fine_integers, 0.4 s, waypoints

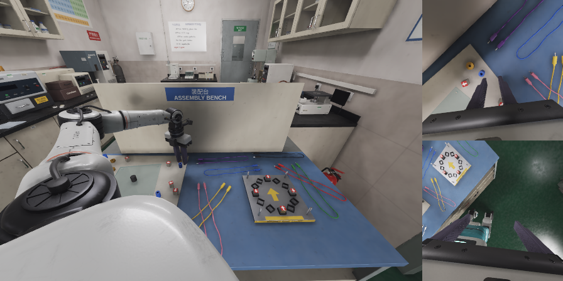R 335 -163 524, 0 0 -100, 0 -100 0, 128. L 341 630 83, 4 1 -100, 39 -92 1, 33. Base. Head 54 32. Camera 123 72 571, 50 68 -53, 81 -59 0
33494,-16337,52445,-31408,-2,1,12800,34061,62999,8302,30767,6287,561,3302,0,0,0,9379,5580

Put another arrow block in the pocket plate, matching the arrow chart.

33484,-16341,52450,-31415,-1,-1,12800,29207,71768,7039,30074,9125,114,3302,8,-2,-1,9372,5581
